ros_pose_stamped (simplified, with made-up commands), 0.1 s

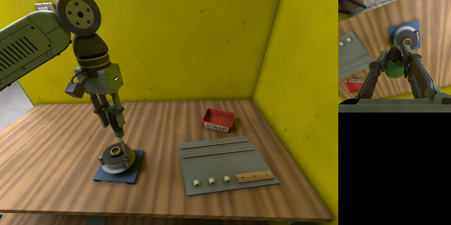R 631 106 249, 1 0 -100, 0 100 0, 31. Base. Camera 359 -165 511, 75 30 -58, 33 -94 -6
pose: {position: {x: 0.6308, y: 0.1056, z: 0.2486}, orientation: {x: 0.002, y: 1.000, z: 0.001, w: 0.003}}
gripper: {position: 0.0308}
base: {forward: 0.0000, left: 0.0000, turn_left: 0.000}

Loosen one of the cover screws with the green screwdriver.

pose: {position: {x: 0.6325, y: 0.1070, z: 0.2456}, orientation: {x: -0.211, y: 0.978, z: 0.001, w: -0.001}}
gripper: {position: 0.0216}
